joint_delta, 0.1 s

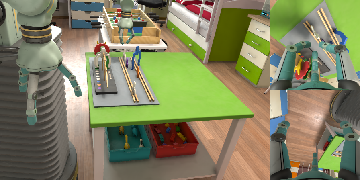R joints -2 128 -9 117 -80 77 85, 335 -455 318, 0 0 -100, 0 100 0, 142, tips 0 -82 147, 71 41 147, -71 41 147. L joints 100 66 -114 86 -112 91 -1, 481 482 153, -1 0 -100, 99 14 -1, 26, tips 0 21 146, 18 -11 147, -18 -10 146. Torso joints 291. Base. Camera 538 -944 650, 2 86 -51, 100 2 9

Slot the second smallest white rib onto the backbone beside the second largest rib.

L470496507470507471527501t500500500i500500500m500500500 B500500500
